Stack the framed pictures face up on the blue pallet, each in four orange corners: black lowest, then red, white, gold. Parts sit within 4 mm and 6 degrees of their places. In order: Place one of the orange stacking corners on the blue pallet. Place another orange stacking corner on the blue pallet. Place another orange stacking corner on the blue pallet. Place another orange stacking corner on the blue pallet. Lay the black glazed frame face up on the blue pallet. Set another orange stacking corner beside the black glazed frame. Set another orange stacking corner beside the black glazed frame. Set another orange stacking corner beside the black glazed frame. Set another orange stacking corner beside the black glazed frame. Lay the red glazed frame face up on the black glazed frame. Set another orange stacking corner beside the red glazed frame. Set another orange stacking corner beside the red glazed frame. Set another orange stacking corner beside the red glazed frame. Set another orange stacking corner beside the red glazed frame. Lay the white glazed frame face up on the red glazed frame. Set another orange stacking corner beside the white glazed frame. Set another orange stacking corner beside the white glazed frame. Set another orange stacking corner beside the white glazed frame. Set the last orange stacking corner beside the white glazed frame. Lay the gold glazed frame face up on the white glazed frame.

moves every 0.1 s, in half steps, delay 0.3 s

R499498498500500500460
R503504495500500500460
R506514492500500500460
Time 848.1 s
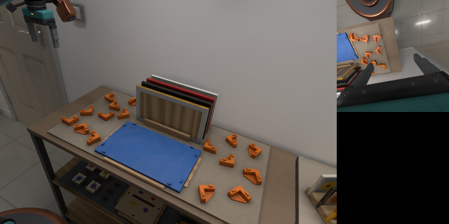C535 R383578466500600500409500542110

R516534483500502500460
R524556473500504500474
R536582463500506500500
R544604455500506500500
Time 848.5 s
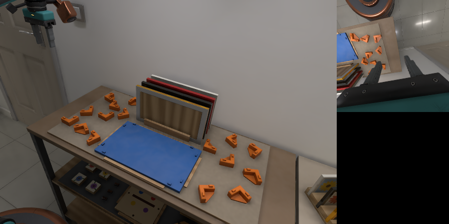C535 R384581465500600500409500542041

R550618449500508500500
R552626447500508500500
R552628447502508499500
R548630450502508499500
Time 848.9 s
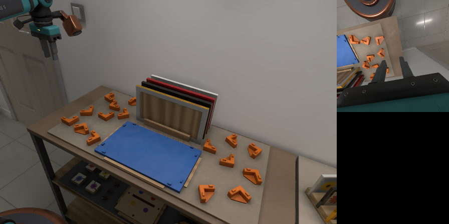C535 R390593460500600500411500545036

R547632452
R543634453499506498500
R540632456
R535628460
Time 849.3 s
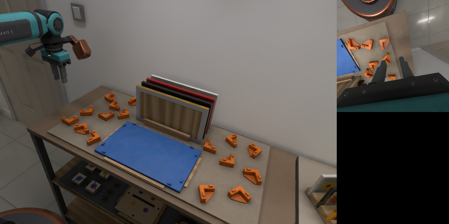C535 R399618451499600500413499549036

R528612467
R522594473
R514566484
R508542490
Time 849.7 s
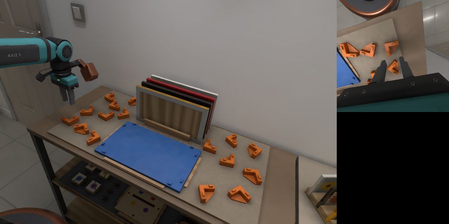C535 R404637445500600500414500551036

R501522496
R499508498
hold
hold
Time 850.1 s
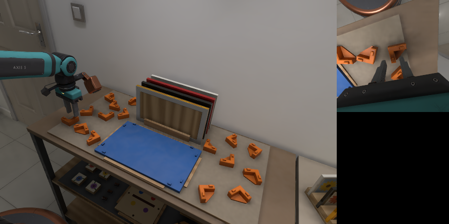C535 R407648442500600500414500551036

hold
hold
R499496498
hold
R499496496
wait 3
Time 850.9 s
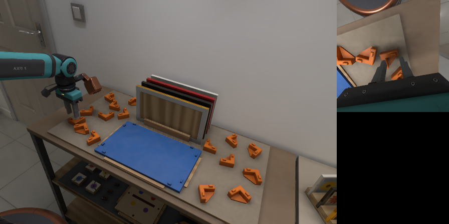C535 R407649442500600500414500551036

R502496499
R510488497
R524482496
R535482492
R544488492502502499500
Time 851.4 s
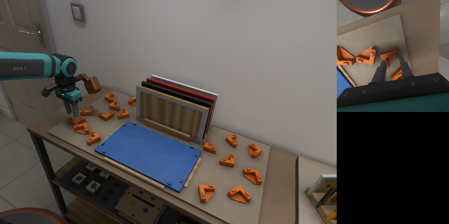C535 R407648442500600500414500551036

R534500495
R522510496
R508510498500500500500
hold
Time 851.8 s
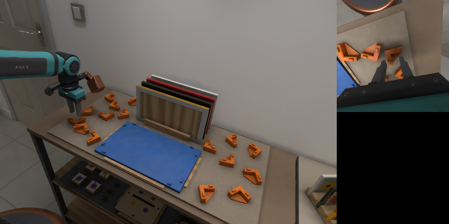C535 R413646441500600500414500551036

hold
hold
R499508498
R499520498
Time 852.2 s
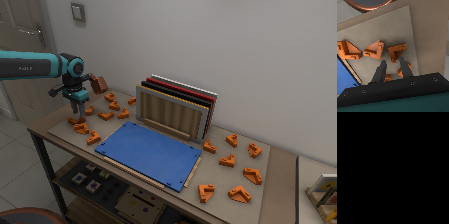C535 R414648441500600500414500551036

R499536498
R499546498
R499542498
R499532498
hold
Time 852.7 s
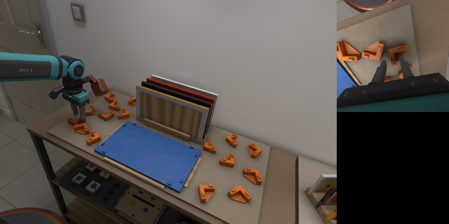C535 R414652441500600500414500551036

hold
hold
R498498499500500500464
hold
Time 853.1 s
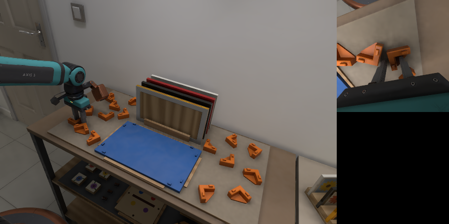C535 R414657441500600500414500551036

hold
hold
hold
hold
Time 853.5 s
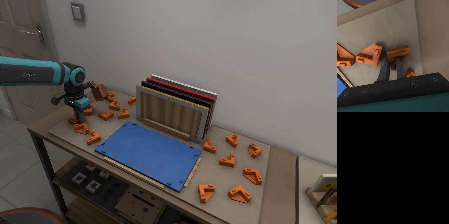C535 R414657441500600500414500551014

R499490498
R502480499500502500500
R504458501500508500500
R507438502500516500500
R511416501500528500500
R512402499500538500500
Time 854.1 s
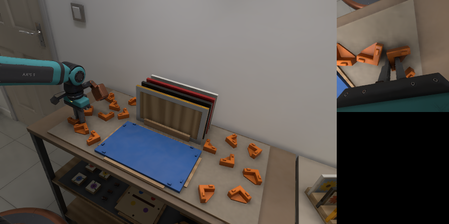C535 R414655441500600500414500552014

R515394494500546500500
R515394488500550500500
R513400472500550500500
R511412456500550500500
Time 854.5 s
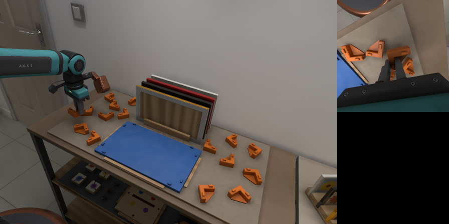C535 R416642442500600500424500564014

R511432435500550500500
R515454419498552501500
R521484409498552501500
R528506405498552501500
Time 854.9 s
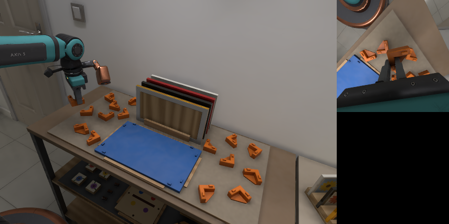C535 R419625436500600501448499585014

R537526407499552498500
R546540411499550498500
R554548417499550498500
R560552424498550501500
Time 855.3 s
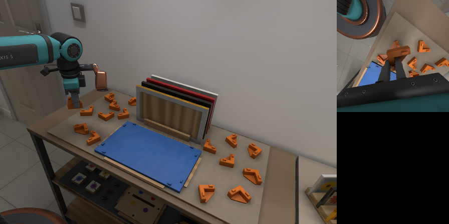C535 R423625421499600501475499597014

R566554430498552501500
R571554435498552499500
R575554440498552499500
R578554446499550498500
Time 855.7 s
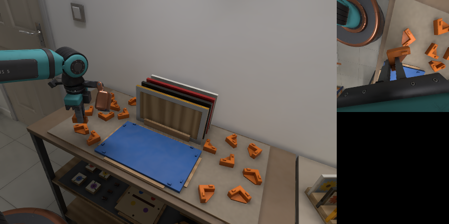C535 R432633408499600501504499600014

R572552453499544498500
R564552462499538498500
R547546473499528498500
R530540481499518498500
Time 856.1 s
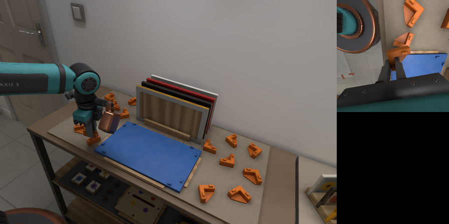C535 R445642399499600501532500595014

R516528489
R505518495
R501508498500502500500
hold
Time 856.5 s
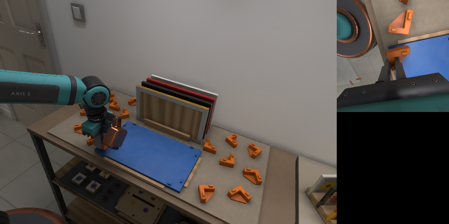C535 R451649396500600500544500590014

hold
hold
R498502499
R496506499
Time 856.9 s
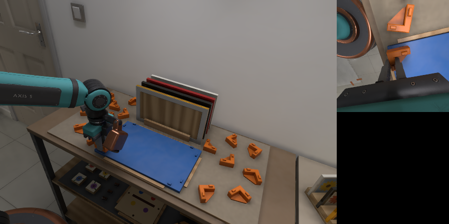C535 R451650396500600500545500589014

R496514499499500498500
R496518499
R498518499
R498514499
hold
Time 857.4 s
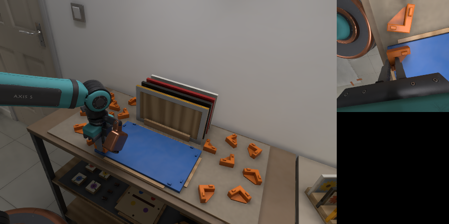C535 R451651396500600500545500589014

hold
R499504498
hold
hold
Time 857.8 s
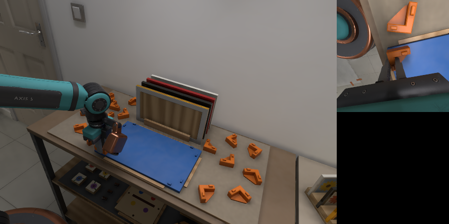C535 R451654396500600500545500589014

R499504498500500500515
hold
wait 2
R498492499
R498482499
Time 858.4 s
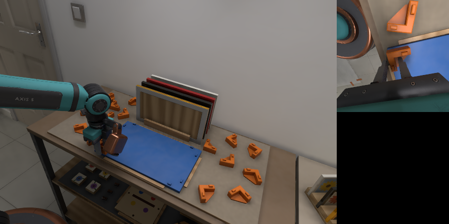C535 R451654396500600500545500589029

R497460503500502500500
R494436510500506500500
R483422529500512500500
R467426555500522500500
R452448582500530500500
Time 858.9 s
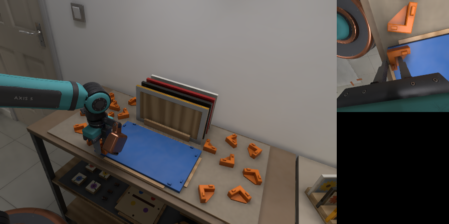C535 R451651396500600500546500589029

R440480601501538502500
R440512599501536502506
R448536583502532501500
R461544556502522501500
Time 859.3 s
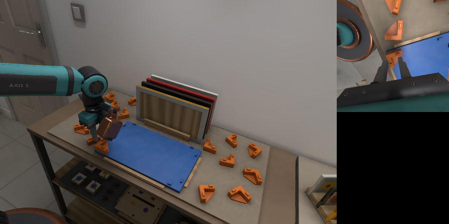C535 R446640405501600500556500583029

R477538529
R489524513
R497512503500502500500
hold
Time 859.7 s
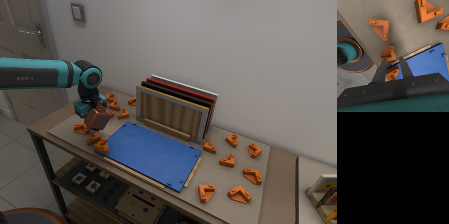C535 R438645418500600500570500572035

R499500498
hold
hold
R499506498
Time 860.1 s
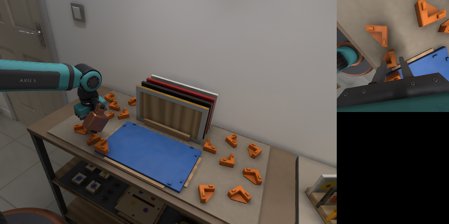C535 R437648419500600500571500571035

R498518499
R498534499
R497546497
R499542496
R499532498
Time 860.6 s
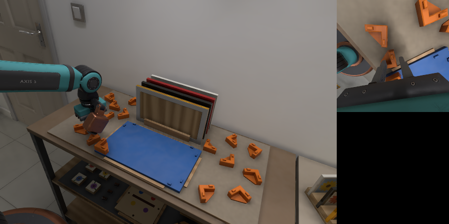C535 R437650419500600500571500571035

hold
hold
hold
R498498499500500500465
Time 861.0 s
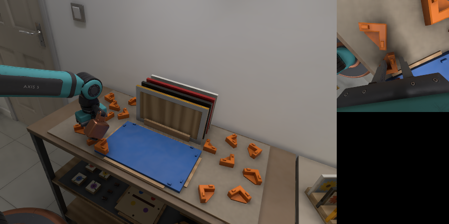C535 R437656419500600500571500571035

hold
hold
R499498498
hold
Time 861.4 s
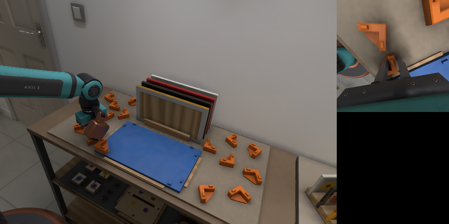C535 R437657419500600500571500571014

hold
R499486498
R499468496500504500500
R502432491500510500500
R505402482500518500500
R520384466500528500500
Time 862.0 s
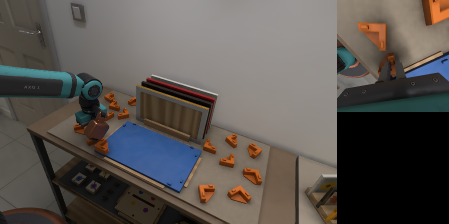C535 R437655419500600500571500571014

R538388448500536500500
R562412429500542500500
R583440415500546500500
R600470409500548500500
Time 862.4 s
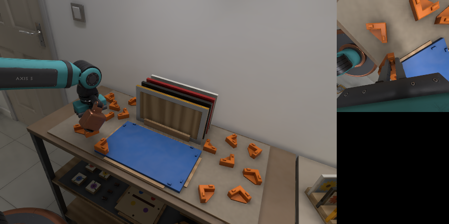C535 R440639414500600500580500560014

R611494404500548500500
R618512408498548499500
R620524409498548499500
R622530415498548499500
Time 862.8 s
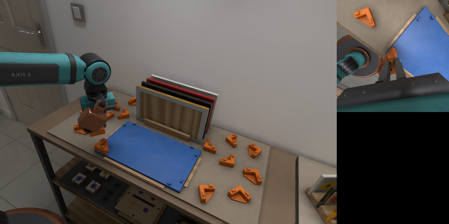C535 R454632401499600501593500538014

R623532417498548499500
R626534422498548499500
R627536426498548499500
R631534431499548498500
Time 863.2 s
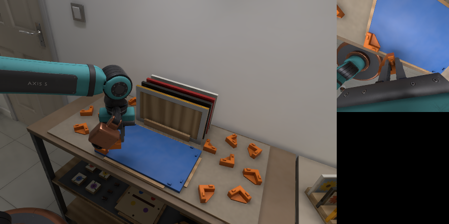C535 R474636387499600501599501511014

R632530435499548498500
R635526439499546498500
R636524442498544499500
R636520451498540499500
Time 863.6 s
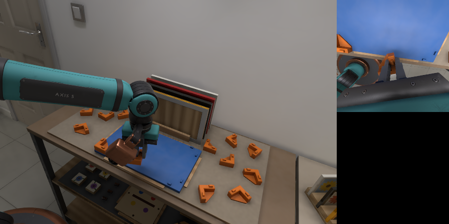C535 R495641375499600501599501484014

R629518457499534498500
R603520468499526498500
R571524479499516498500
R536524488
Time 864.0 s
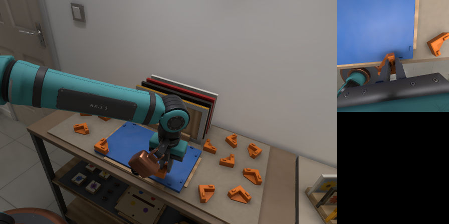C535 R517645367499600500592501462014

R513520494
R501510498
hold
hold
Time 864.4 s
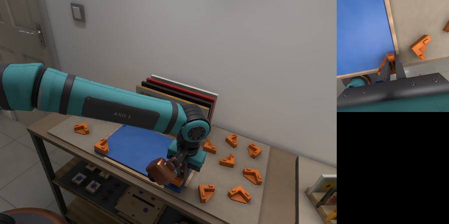C535 R527649364500600500589500455014

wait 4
R496498501
hold
hold
hold
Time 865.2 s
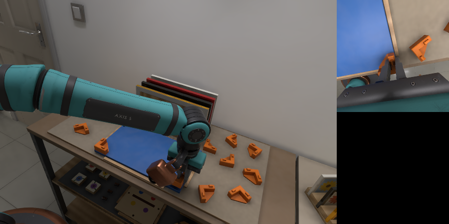C535 R527650364500600500589500455014

hold
R498500499
R495504497500502500500
R495512497
R495516497
R496514499
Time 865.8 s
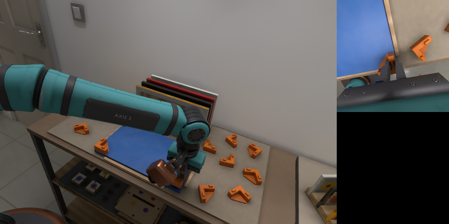C535 R527650364500600500589500455014

R498510499
R499508498
hold
hold
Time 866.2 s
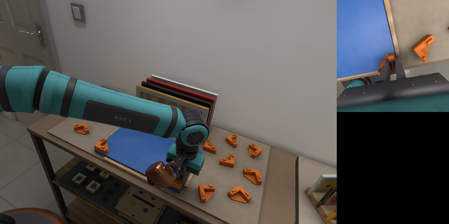C535 R526653364500600500589500455014

R499500498499500498515
hold
hold
R496496501500500500500
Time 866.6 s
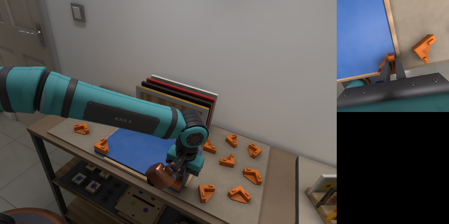C535 R526653364500600500589500455014

R496490501
R498482501
R502462501
R509440504
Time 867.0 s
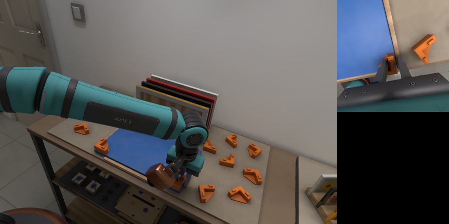C535 R526654364500600500589500455029

R529424515
R555422528
R584434543500502500506
R608452556502504499500
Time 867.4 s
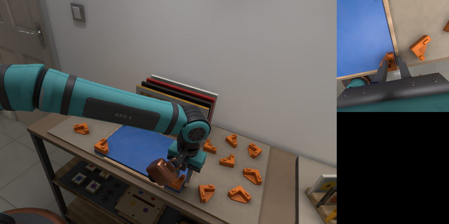C535 R528646365500600500589500455029

R623468562503508497500
R630480566507512494500
R633490570509518489500
R633496572513522486500
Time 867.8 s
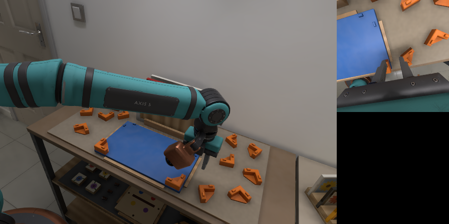C535 R541638372500600500589500454035

R636502573516524483500
R638504572518524483500
R637508570520526482500
R637512570520526482500
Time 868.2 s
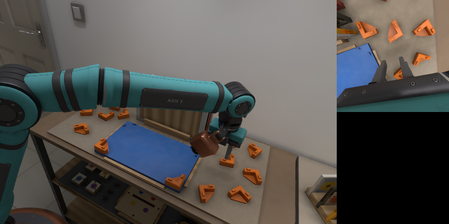C535 R566636385506600505583498444035

R635518569521526484500
R632524566519524487500
R617532555516522489500
R593538543511518493500
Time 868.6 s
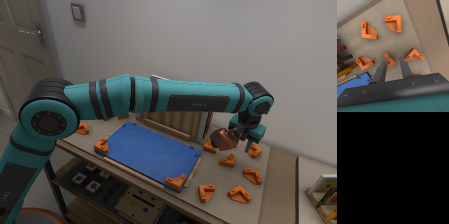C535 R585638395515598513575497434035

R562538529507514496500
R533530516
R514518505
hold
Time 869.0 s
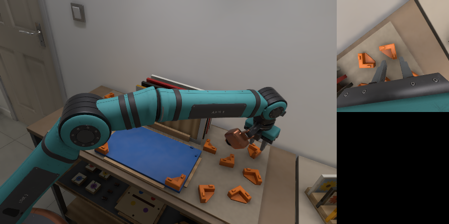C535 R605645404522596518566500424035

hold
hold
hold
R496506501
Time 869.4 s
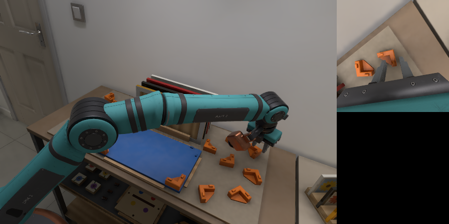C535 R607647405522596519564500423035

R496516501500498500500
R496534501
R496544499
R498542499
R498528499
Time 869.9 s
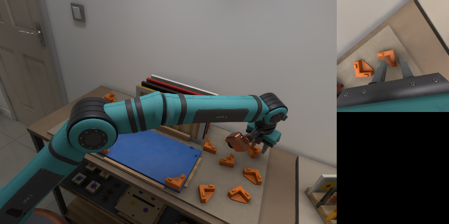C535 R607650405522596519565500424035

R498514499
hold
hold
R498496499500500500465
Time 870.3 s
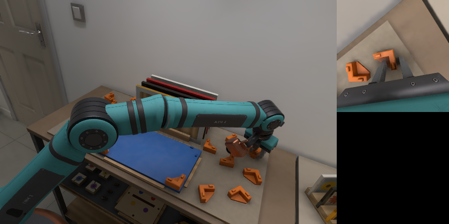C535 R607656405522596519565500424035

hold
hold
hold
hold
